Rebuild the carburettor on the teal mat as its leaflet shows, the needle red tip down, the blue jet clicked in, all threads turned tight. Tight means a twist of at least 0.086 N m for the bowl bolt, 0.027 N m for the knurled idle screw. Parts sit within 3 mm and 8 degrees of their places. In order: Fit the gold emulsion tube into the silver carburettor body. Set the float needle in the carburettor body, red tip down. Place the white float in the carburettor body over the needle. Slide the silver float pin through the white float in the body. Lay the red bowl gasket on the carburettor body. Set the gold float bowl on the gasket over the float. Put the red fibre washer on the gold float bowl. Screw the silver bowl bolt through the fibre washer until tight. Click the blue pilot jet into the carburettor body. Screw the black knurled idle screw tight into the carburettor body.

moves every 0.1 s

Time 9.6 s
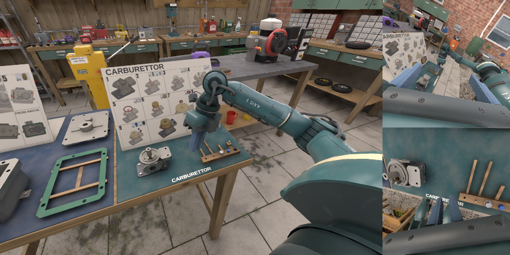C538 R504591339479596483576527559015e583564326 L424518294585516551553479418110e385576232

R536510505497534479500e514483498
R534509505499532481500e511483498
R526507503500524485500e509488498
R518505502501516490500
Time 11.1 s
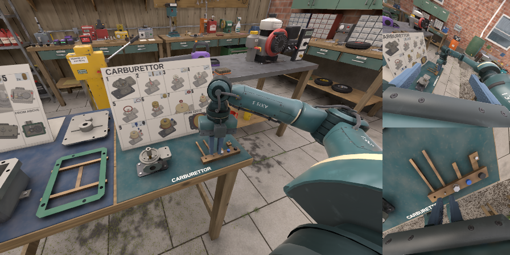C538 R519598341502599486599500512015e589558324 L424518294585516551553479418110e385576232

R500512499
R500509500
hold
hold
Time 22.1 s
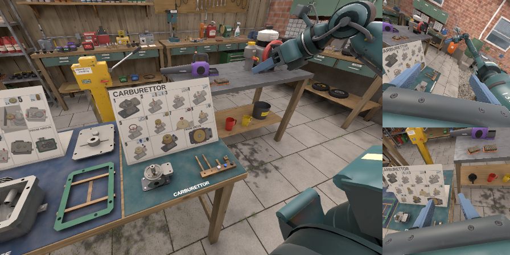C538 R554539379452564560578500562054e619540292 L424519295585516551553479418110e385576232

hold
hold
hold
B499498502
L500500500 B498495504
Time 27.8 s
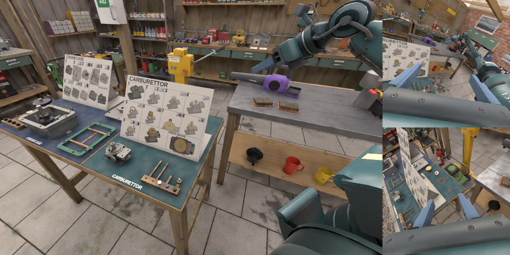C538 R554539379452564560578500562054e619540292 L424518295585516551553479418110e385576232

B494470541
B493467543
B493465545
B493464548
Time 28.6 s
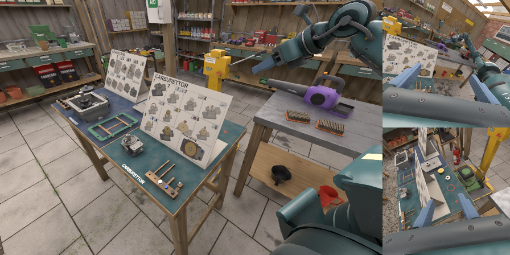C538 R554539379452564560578500562054e619540293 L424518295585516551553479418110e385576232

B492459555
B492458556
B492458556
B491459555
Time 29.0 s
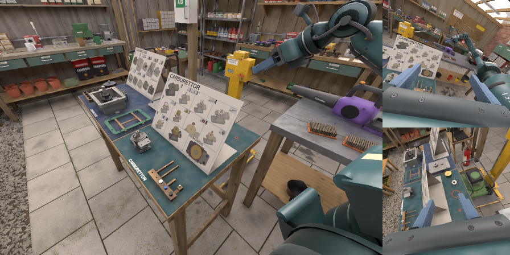C538 R554539379452564560578500562054e620540295 L424518295585516551553479418110e387576230

B491459554
B492460553
B492461552
B493462551
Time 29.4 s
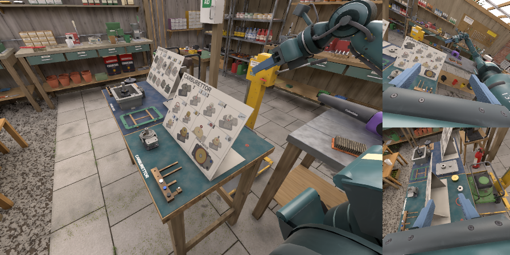C538 R554539379452564560578500562054e619540292 L424518294585516551553479418110e385576232

B493463549
B493465547
B493467544
B493469542
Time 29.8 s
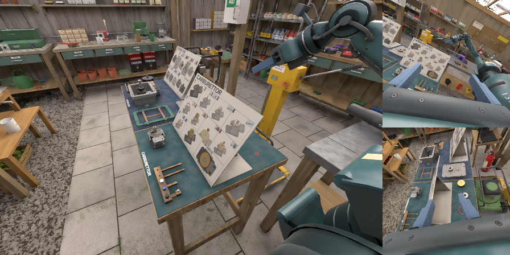C538 R554539379452564560578500562054e619540295 L424518294585516551553479418110e387576230

B494472538
B494474535
B495476532
B495479528
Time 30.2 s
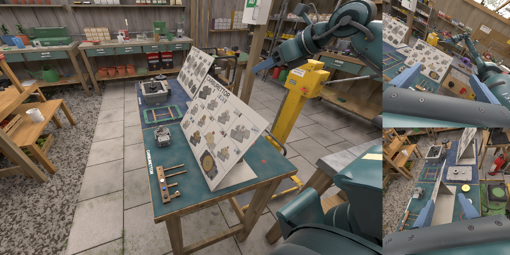C538 R554539379452564560578500562054e619540292 L424518295585516551553479418110e385576232

B496482524
B496485520
B497488517
B498491512
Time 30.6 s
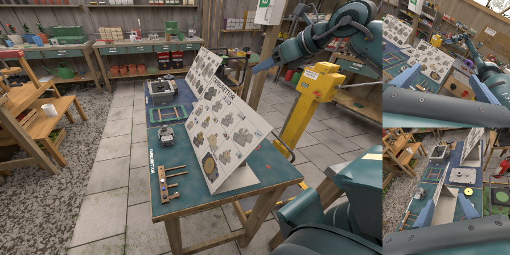C538 R554539379452564560578500562054e619540293 L424518295585516551553479418110e386576231

B499494508
hold
hold
hold
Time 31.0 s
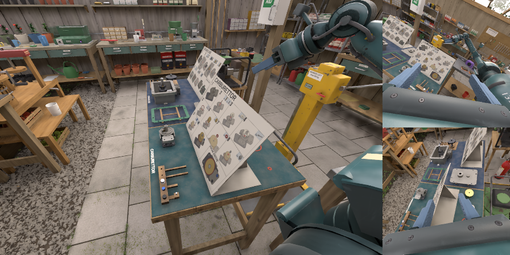C538 R554539379452564560578500562054e619540292 L424518295585516551553479418110e385576232

R502508503501499501500
R505518506503497502500
R510531511505494504500
R513541514506492505500
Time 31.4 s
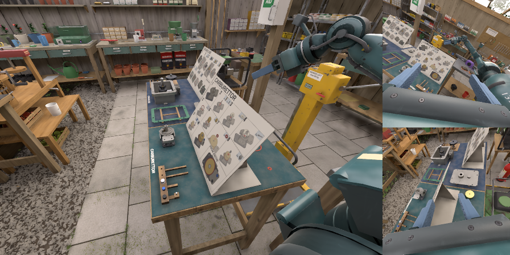C538 R555543381449561560576500564054e621541288 L424518295585516551553479418110e385576232

R515548516507491506500
R514550517506490505500
R514551517505490504500
R513552517503490502500
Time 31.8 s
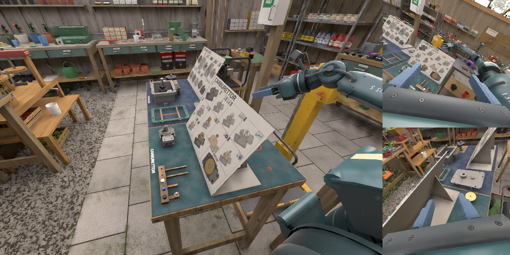C538 R561566389435551556565500576054e621542286 L424518295585516551553479418110e385576232

R512553518500490498500
R511554518497490495500
R509553518494490491500
R508552518493491488500
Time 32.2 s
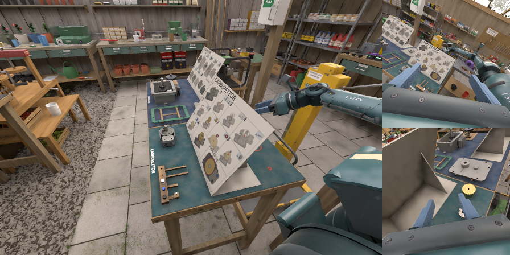C538 R566589396430557544554500584054e615542299 L424518295585516551553479418110e385576232

R506549517492491485500
R506547516491492484500
R507543516492493484500e465503539
R507540515493493484500e461507536
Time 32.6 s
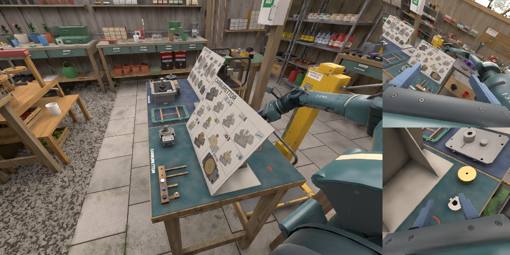C538 R568609403440575528543500590054e602543316 L424518295585516551553479418110e385576232

R505529512495495487500e467507528
R503521507496497491500
R503509504
hold
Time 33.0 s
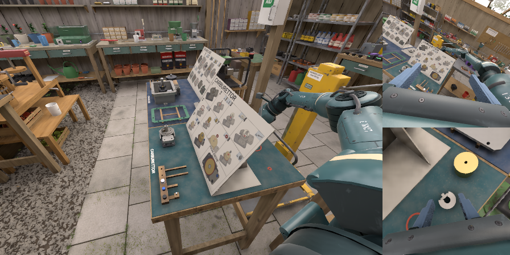C538 R569618407449584521538500593054e591546325 L424518295585516551553479418110e385576232

hold
hold
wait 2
R500500501
hold
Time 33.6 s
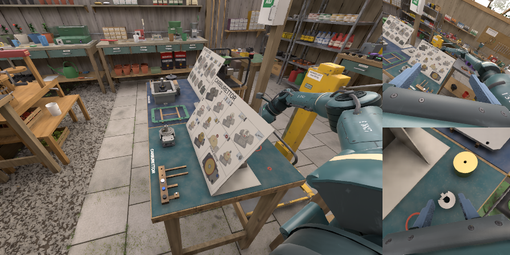C538 R570618407449584521538500592054e591546325 L424518295585516551553479418110e385576232

hold
hold
R499504500500499500500
R497508501
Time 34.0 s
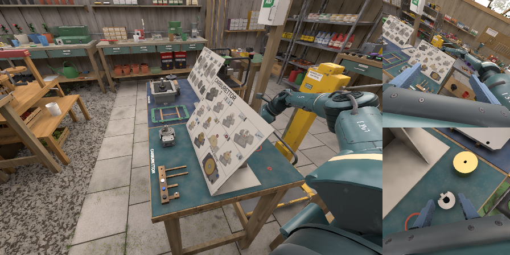C538 R569619407449583521537500593054e591547325 L424518295585516551553479418110e385576232

R494512501
R494515501
R494513501500499500500
R497509502
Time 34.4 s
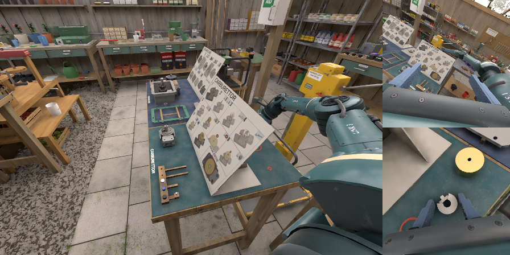C538 R567624407449584520537500593054e588550327 L424518295585516551553479418110e385576232

R499505501
hold
hold
hold
R500500500500500499497
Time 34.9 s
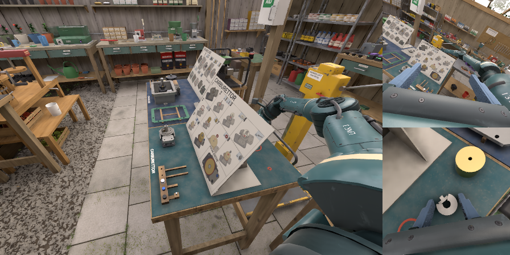C538 R567626408449584520536500593054e586551327 L424518295585516551553479418110e385576232

hold
hold
R501500500500500500497
hold
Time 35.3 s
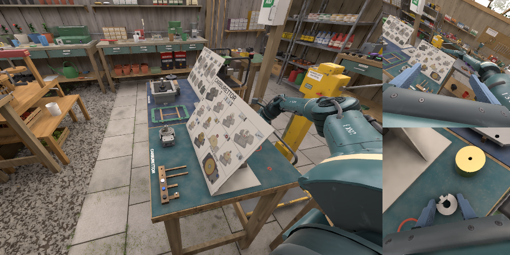C538 R567626408450584520536500593048e587551327 L424518295585516551553479418110e385576232

R500500500500500500497
hold
R500500500500500500497
R500500500
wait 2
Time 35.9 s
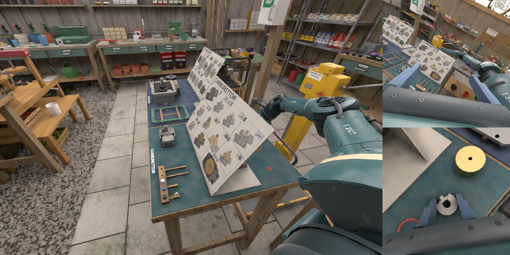C538 R567626407449584520536500593044e587551327 L424518295585516551553479418110e385576232

hold
R500496500
R500490500500500501500
R498478501501500502500
R495466502501499504500
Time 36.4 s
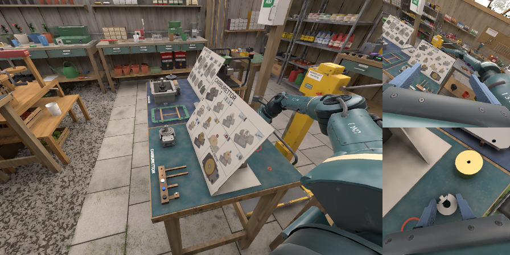C538 R567621408448583520536500593044e589549326 L424518295585516551553479418110e385576232

R492454503502498506500
R489447503503498508500
R488444504504498510500
R488444504504497510500
